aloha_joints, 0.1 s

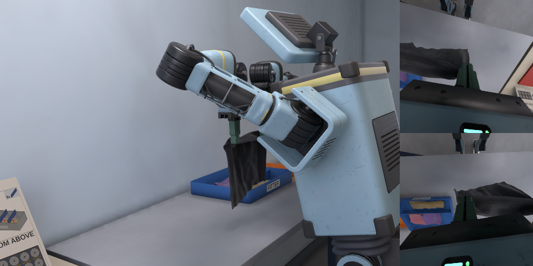R joints 114 20 -75 122 -70 100 -85, 280 -40 315, -1 -1 -100, -20 98 0, 3. L joints 141 41 -101 133 -59 82 -94, 281 142 319, 0 0 -100, 1 100 0, 2. Torso joints 497. Base. Camera -451 1272 534, 60 -78 -14, -79 -60 -5
[2.462, 0.707, -1.763, 2.314, -1.025, 1.434, -1.633, 0.02, 1.998, 0.341, -1.312, 2.138, -1.219, 1.740, -1.491, 0.02, 0.497, 0.000, 0.000, 0.000]

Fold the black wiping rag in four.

[2.461, 0.708, -1.764, 2.314, -1.027, 1.434, -1.634, 0.00, 1.997, 0.341, -1.312, 2.137, -1.220, 1.739, -1.491, 0.03, 0.497, 0.000, 0.000, 0.000]
